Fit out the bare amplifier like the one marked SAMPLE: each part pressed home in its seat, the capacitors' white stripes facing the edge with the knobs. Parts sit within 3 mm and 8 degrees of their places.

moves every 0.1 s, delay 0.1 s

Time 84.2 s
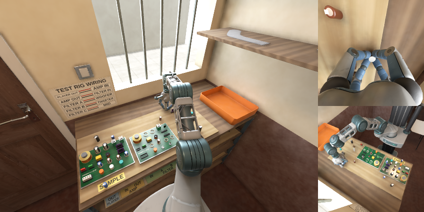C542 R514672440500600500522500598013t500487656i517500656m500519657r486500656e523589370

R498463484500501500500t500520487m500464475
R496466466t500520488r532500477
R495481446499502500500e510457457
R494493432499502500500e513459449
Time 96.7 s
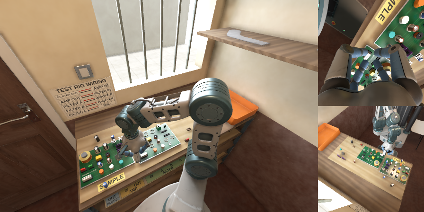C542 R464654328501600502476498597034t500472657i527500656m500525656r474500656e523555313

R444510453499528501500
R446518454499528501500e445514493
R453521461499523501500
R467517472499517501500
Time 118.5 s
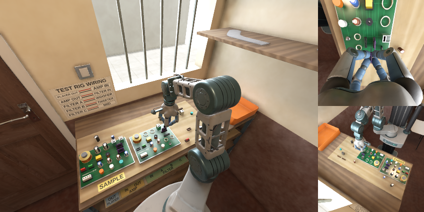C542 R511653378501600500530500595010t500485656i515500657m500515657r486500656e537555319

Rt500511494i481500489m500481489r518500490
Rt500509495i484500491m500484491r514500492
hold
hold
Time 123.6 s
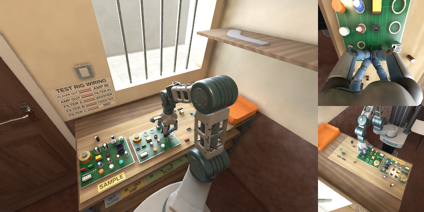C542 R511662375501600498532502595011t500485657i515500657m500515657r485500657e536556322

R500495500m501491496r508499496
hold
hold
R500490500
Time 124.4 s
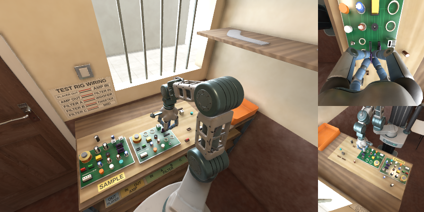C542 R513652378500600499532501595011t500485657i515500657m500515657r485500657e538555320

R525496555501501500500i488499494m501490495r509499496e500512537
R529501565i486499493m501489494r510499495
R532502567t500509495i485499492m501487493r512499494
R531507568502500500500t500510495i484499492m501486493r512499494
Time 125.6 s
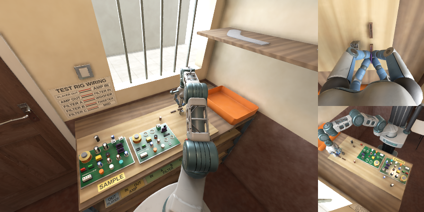C542 R542663440499600500533500594011t500485656i515500657m500515657r486500656e539588368

Rt500507497i489499494m501491496r507499497
R499500501501500500500i489499494m501491496r507499497
R500500500i489499494m501491495r508499496
Ri488499494m501491495r508499496
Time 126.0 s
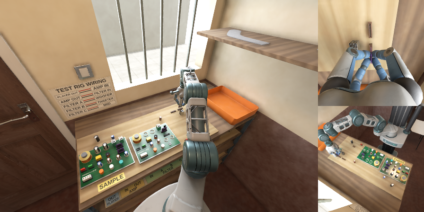C542 R542663440500600501533499594011t500485656i515500657m500515657r485500657e539588368

Ri488499494m501491495r508499496
R500503500i488499494m501491496r507499496
R500507500500499500500i488499494m501491496r507499496
R500509500i488499494m501492496r507499496
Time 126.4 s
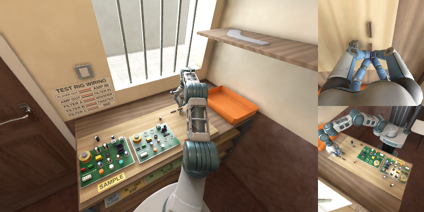C542 R542664440500600502533499594011t500485657i515500657m500515657r485500657e539588368

R500506501i488499494m501491496r507499497
R500503501i488499494m501492496r507499497
R500502500i488499494m501492496r507499497
R500502500i488499494m501492496r507499497
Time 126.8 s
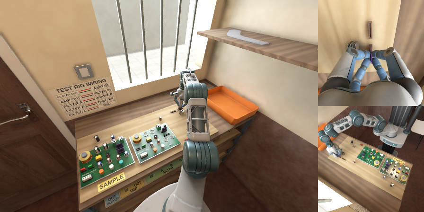C542 R542667440500600501533499595011t500485657i515500657m500515657r485500657e539589369

Ri488499494m501492496r507499497
R500501500i488499494m501492496r507499497
Ri488499494m501492496r507499497
Ri488499494m501492496r507499497
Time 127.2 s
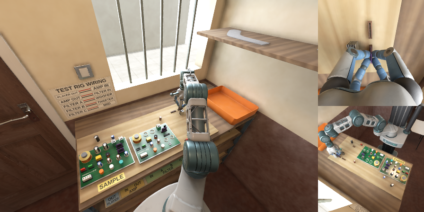C542 R542667440500600502533499595011t500485657i515500657m500515657r485500657e539589369

Ri488499494m501492496r507499497
Ri488499494m501492496r507499497
Ri488499494m501492496r507499497
R500498500i488499494m501492496r507499497
R500495500t500508496i488499494m501492496r507499497
Ri488499494m501492496r507499497
Ri488499494m501492496r507499497
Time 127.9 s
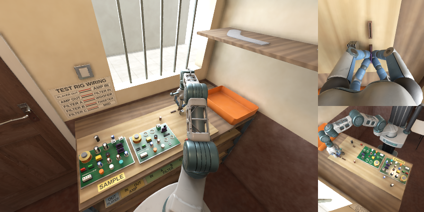C542 R542666440500600502533499595011t500485656i515500657m500515657r485500657e539588368

Ri488499494m501492496r507499497
Ri488499494m501492496r507499497
Ri488499494m501492496r507499496
Ri488499494m501492496r507499496
Ri488499494m501492496r507499497
Ri488499494m501492496r507499497
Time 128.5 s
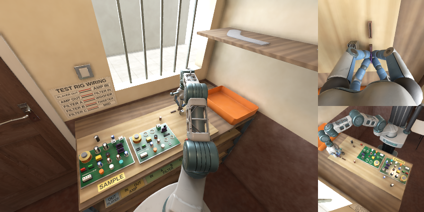C542 R542666440500600502533499595011t500485656i515500657m500515657r485500657e539588368

R499501501i488499494m501492496r507499497
R499502501i488499494m501492496r507499497
R500502500i488499494m501492496r507499497
R501502499i488499494m502492496r507499497
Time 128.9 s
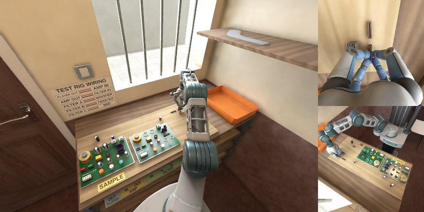C542 R542667441500600502533499595011t500485656i515500657m500515657r485500657e539589369

R500502500i488499494m502492497r507499497
R500502500i488499494m502492497r507499497
Ri488499494m502492496r507499497
R500500500i488499494m502492496r506499497
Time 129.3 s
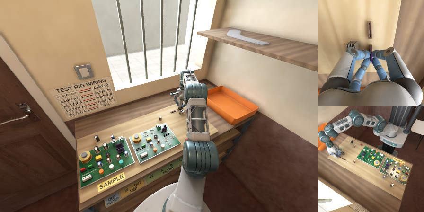C542 R542667441500600501533499595011t500485656i515500657m500516658r485500657e539589369

Ri488499494m502492496r507499497
Ri488499494m502492496r507499497
Ri488499494m502492496r507499497
R500503500i488499494m502492496r506499497
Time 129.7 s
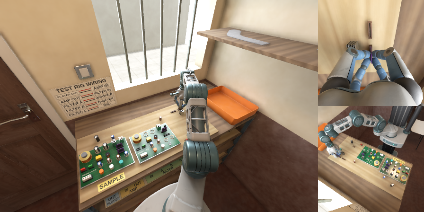C542 R542667441500600501533499595011t500485656i515500657m500516658r485500657e539589369

R500505500i488499494m502492496r506499497
R499505500i487499494m502491496r507499497
R499505500t500509495i486499492m502490494r509499495
Rt500510495i484499492m502488494r511498494
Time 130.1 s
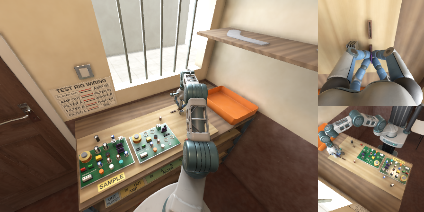C542 R542668441500600502533498594011t500485656i515500657m500516658r485500657e539589369

Ri484499491m502487493r512498494
Ri484499491m502487493r511498494
R500500500i484499491m502487493r511498494
Ri484499491m502487493r511498494
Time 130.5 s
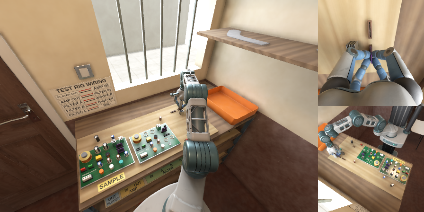C542 R542668441499600502533499595011t500485656i515500656m500515657r486500657e539589369

Ri484499492m502487494r511498495
Ri484499492m502488494r511498495
R500500500i484499492m502488494r511498495
Ri484499491m502487493r511498494
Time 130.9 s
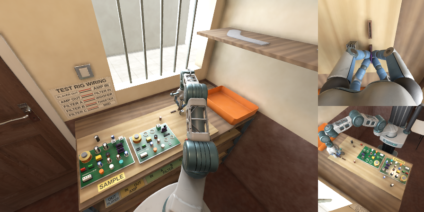C542 R542668441500600502533499595011t500485656i515500657m500515657r486500657e539589369

Ri484499491m502487493r511498494
Ri484499491m502487494r511498494
Ri484499491m502488493r511498494
Rt500505497i492499496m501494497r505499497
Rt500499500i500500501m500500499r500500501
Rt500498500i502500500m500502500r498500500
Rt500496500i504500500m500504500r496500500
Rt500492500i508500499m500509500r490500499
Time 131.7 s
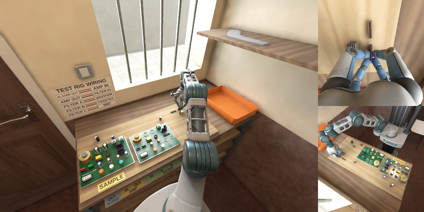C542 R542667441500600502533499595014t500484656i517500658m500517657r484500658e539589369

Rt500490501i509500500r491500500
Rt500493501
Rt500498501i503500501
hold
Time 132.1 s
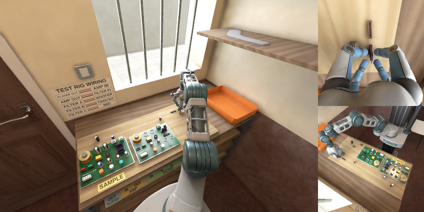C542 R542668441500600501533499595032t500474657i526500658m500526657r475500657e539589369

hold
R499501500
hold
R499496500
R500489500
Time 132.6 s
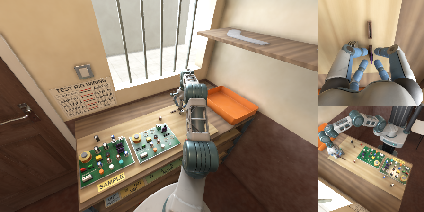C542 R542667441500600501533499595032t500475657i526500658m500526657r475500657e539589369

R500483500
R500482500
R500488499
hold
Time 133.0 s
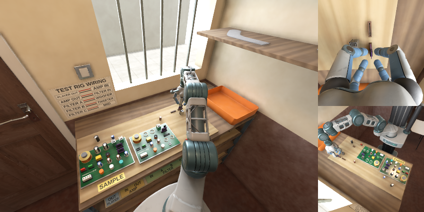C542 R542661441500600502533498595032t500475657i526500658m500526657r475500657e539587368

R500499500
hold
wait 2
R500498500499500500500t500495500i504500500m500504500r495500500
R499497500
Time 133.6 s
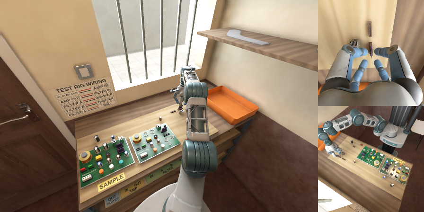C542 R542661441500600501533499595032t500475657i526500658m500526657r475500657e539587368

R499498500499499500500
Rm500502500
hold
hold
R500506501500499500500t500505500i494500500m500495500r505500500
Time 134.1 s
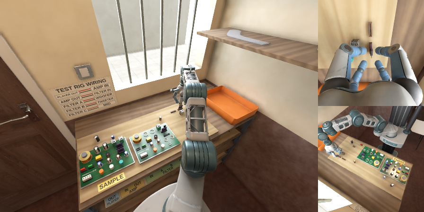C542 R542660440500600500532500595041t500470657i530500658m500530657r470500657e538588369

R500512502500498500500
R500517501t500505500i494500500m500495500
R500517500t500505500i494500499m500495500r505500500
R500514500t500505500i494500500m500495500r505500500
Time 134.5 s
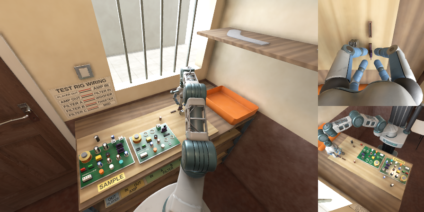C542 R542665441500600500530500595031t500475657i524500658m500525657r474500657e539590370

R500510500t500505500i494500500m500495500
Rt500505500i495500500m500495500r505500500
R500501500t500505500i494500500m500495500r505500500
Rt500505500i494500500m500495500r505500500
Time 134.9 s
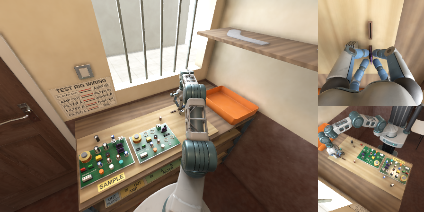C542 R542669441500600500530500595019t500481658i518500658m500519658r480500657e539591370

Rt500501500i499500500m500495500r505500500
Rt500501500i498500499m500499500r501500500
R500500500t500507496i488500494m500491495r509500495
Rt500514493i479500489m500482490r517500490
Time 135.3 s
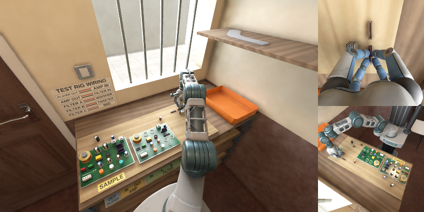C542 R542669441500600500530500595016t500482658i517500659m500517658r482500658e539591370

R500497500t500517490i474500484m500476485r524500485
R500488500t500516491m500478487r522500487
R500476500r521500488
R500461500t500515492
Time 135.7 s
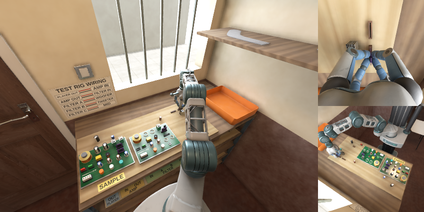C542 R542667441500600500530500595011t500485657i514500657m500514657r485500656e539590370

R499452498
R495461490
R489478478
R482491462e500463465
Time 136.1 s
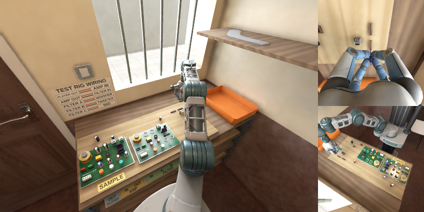C542 R541650439500600501530500595010t500485657i514500657m500514657r485500656e537584367

R476496449e500459454
R471499439e499460448
R468500435e499464446
R467503432
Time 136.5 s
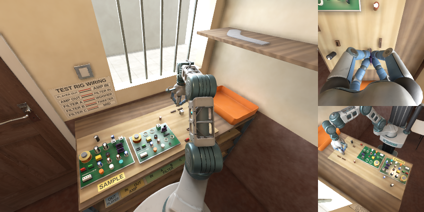C542 R531647420500600501530499595010t500485657i513500657m500514656r485500656e537568349

R468505432
R468509433
R469513436499500500500
R475512449
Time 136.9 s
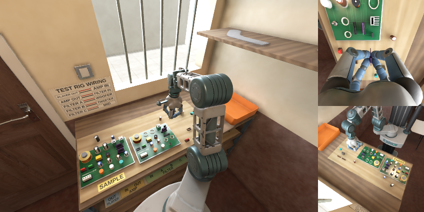C542 R518650392500600501530499595010t500485657i513500657m500514656r485500656e536557327

R483508466i478499486r520499488
R491504483
R496502494t500513493i479499488m500481489r519499490
Rt500512494i483499490m500483490r517499491
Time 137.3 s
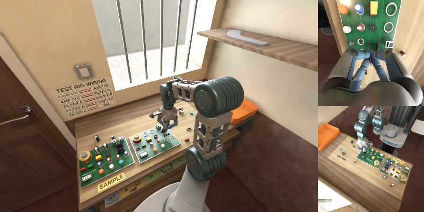C542 R510654376500600501530499595010t500485657i512500656m500514656r484500656e537555317

Rt500510495i486499492m500486492r514499492
Ri486499492r515499492
R501501500i486499492r515499492
R501503498500501500500i486499492r515499492
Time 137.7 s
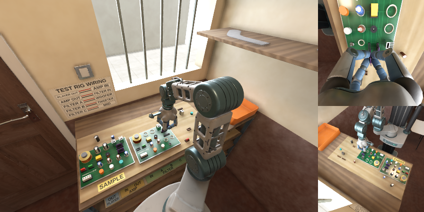C542 R510654376500600500530500595011t500485657i513500657m500514657r484500657e537555318

R501509497500502501500i486499492r515499492
R500517497500503501500i486499492r515499492
R501521497i486499492r515499492
R500516498i486499492r515499492
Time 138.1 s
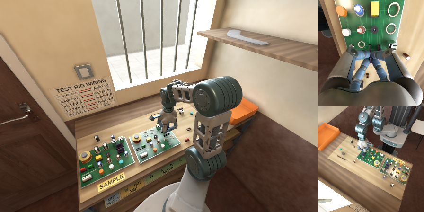C542 R510660374499600500533500594011t500485657i513500657m500514657r484500657e536555319

R500509500i486498492r515498492
R500506500i486498492r515498492
R500506500i486498492r515498492
R500506500i486498492r515498492
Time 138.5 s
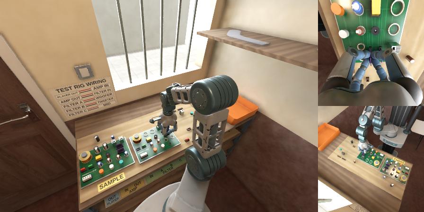C542 R510663374499600500533500594011t500485657i513500657m500514657r484500657e535555321

R500505500i486498492r515498492
R500503501i486498492r515498492
Ri486498493r515498492
Ri486498493r516498492
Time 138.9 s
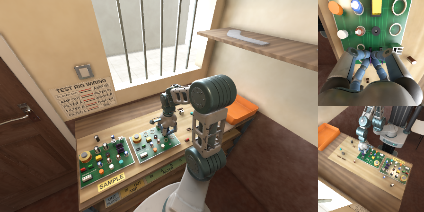C542 R510665374499600500533500594011t500485657i513500657m500514657r484500657e535556322

R499500500i486498493r516498492
Rt500512494i482498490m499482490r519498490
R500502500i482498490r519498489
R500505500t500513493i481498489m499480488r521498488
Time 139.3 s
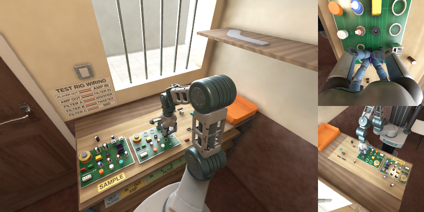C542 R510665374499600500533500594010t500485657i512500657m500514657r484500657e534556322

R500507500t500515492i478498487m499477486r524498486
R500510500t500517490i476498484m499475483r526498483
R500510500t500518490i474498483m499474483r527498482
R500510500i473500482r527500483
hold
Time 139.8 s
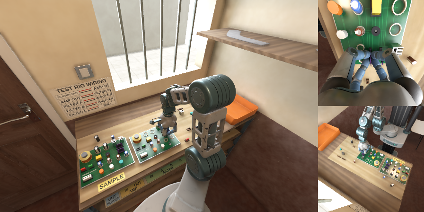C542 R510666375499600501533500594009t500485656i512500656m500514656r485500656e534556323

hold
R500512500t500520488i471500479m500471480r529500480
R500514500t500522487i468500477m500469478r532500478
R500514500i468500476m500469477
hold
Rr532500477
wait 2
R499506500t500518490i473500482m500474483r527500483
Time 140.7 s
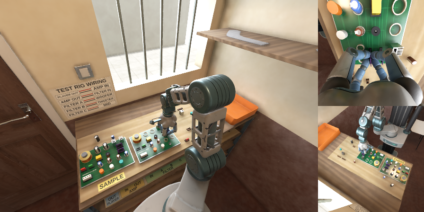C542 R510666375499600501533499594009t500485656i511500656m500513656r485500656e534556324

R499500501t500516492i477500485m500478486r523500486
R499498501t500514493i480500487m500480488r521500488
R499497500t500512494i481500489m500482490r519500490
R499496501i483500490m500483491r518500491
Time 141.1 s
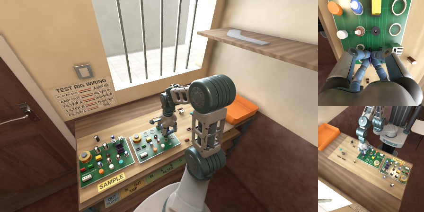C542 R510665374499600500533500594010t500485656i512500656m500514656r484500656e534556322

R500497501t500511495i484500491m500484491r517500491
R500498501t500507497i490500494m500490494r511500494
Rt500508497i489500494m500489494r512500494
Rt500509496i487500493m500487493r514500493
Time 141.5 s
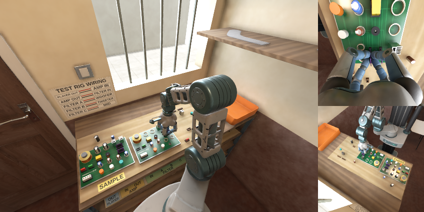C542 R510664374499600500533500594011t500485657i512500657m500514656r484500657e535556322

Rt500507497i490500495m500490495r510500495
Rt500508496i489500494m500489494r512500494
R500499500t500509496i487500493m500487493r514500493
R500497500t500507497i491500495m500491495r510500495
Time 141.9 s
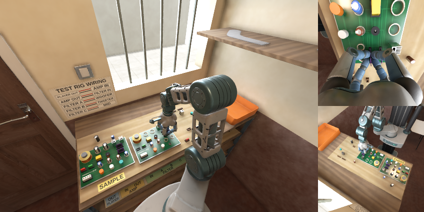C542 R510664374499600500533500594011t500485657i512500657m500515657r484500657e535556322

R500494500
R499491500
R500492499
hold
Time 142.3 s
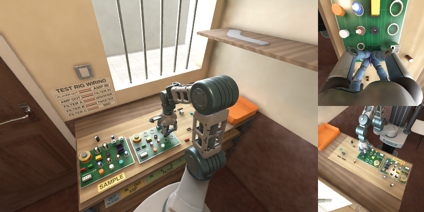C542 R510661374499600501533500594011t500484657i512500657m500515656r484500657e535555320

hold
hold
R500490500
R501479502
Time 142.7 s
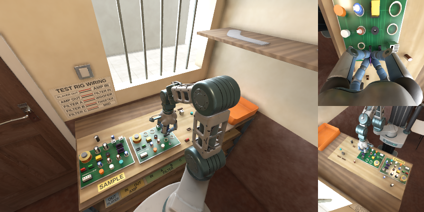C542 R510660374499600501533500594011t500484657i512500657m500515656r484500657e536555319

R504475510e507500496
R510478522
R519487541t500508496i489500494m500489494r512500494
R526496557500501500500i490500495m500490495r511500495
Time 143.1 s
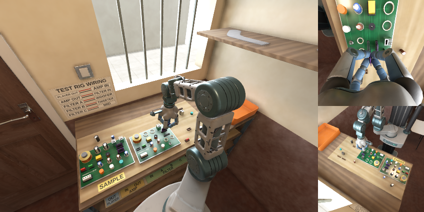C542 R513650381499600501533500594011t500484657i512500657m500515656r484500657e537556322

R530501565i489500494m500489494r512500494
R532502568500501500500t500509495i487500493m500487493r514500493
R533507569t500510495
R532514569
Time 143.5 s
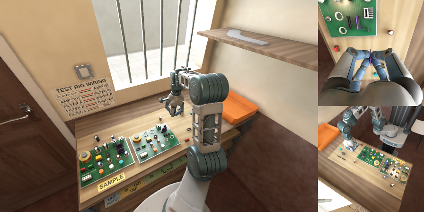C542 R524650404499600499534501594011t500485657i512500657m500515656r484500657e536561338

R531524568
R529531563501501499500
R522528549
R514520532
